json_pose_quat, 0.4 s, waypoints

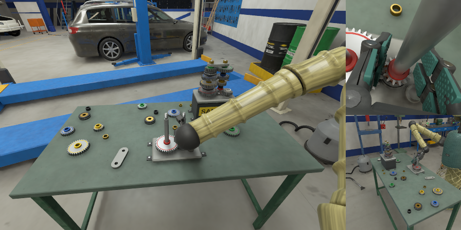R 652 -169 84, 73 -14 -67, -19 -98 0, 44. Base. Head -11 35. Camera 137 -18 583, 80 -16 -58, -20 -98 0
{"arm": {"position": [0.652, -0.169, 0.084], "rotation": [0.037, 0.911, -0.086, 0.402], "gripper": 0.044}, "base": [0.000, 0.000, 0.000], "head": [-0.198, 0.615]}

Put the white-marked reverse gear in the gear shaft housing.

{"arm": {"position": [0.637, -0.166, 0.239], "gripper": 0.051}}
